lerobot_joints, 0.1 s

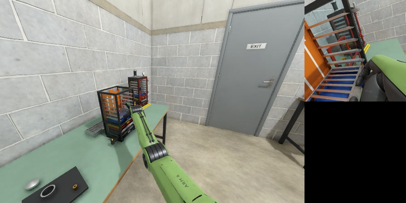R joints 68 4 44 -51 66, 861 -194 914, 61 49 -62, 63 -78 1, 14, tips 17 26 107, 17 66 108, 6 45 63, -10 38 59. Torso joints 498. Base. Head -28 21. Camera 132 -43 1294, 83 -43 -35, -46 -89 0
{"j1.pos": 68.2, "j2.pos": 4.5, "j3.pos": 43.7, "j4.pos": -51.3, "j5.pos": 66.1, "grip.pos": 15, "thumb_x.pos": 17.3, "thumb_y.pos": 26.1, "thumb_z.pos": 106.9, "index_x.pos": 17.4, "index_y.pos": 66.3, "index_z.pos": 108.5, "middle_x.pos": 6.5, "middle_y.pos": 44.8, "middle_z.pos": 62.5, "ring_x.pos": -10.1, "ring_y.pos": 37.9, "ring_z.pos": 58.9, "t1.pos": 498.1, "forward.pos": 0.0, "left.pos": 0.0, "turn_left.pos": 0.0, "pan.pos": -27.6, "tilt.pos": 20.6}

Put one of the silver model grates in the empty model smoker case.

{"j1.pos": 68.7, "j2.pos": 4.2, "j3.pos": 41.9, "j4.pos": -49.3, "j5.pos": 66.8, "grip.pos": 0, "thumb_x.pos": 18.3, "thumb_y.pos": 42.2, "thumb_z.pos": 99.4, "index_x.pos": 20.6, "index_y.pos": 49.0, "index_z.pos": 99.4, "middle_x.pos": 6.5, "middle_y.pos": 44.9, "middle_z.pos": 62.5, "ring_x.pos": -10.1, "ring_y.pos": 37.8, "ring_z.pos": 59.0, "t1.pos": 498.0, "forward.pos": 0.1, "left.pos": 0.0, "turn_left.pos": 0.0, "pan.pos": -27.6, "tilt.pos": 20.6}
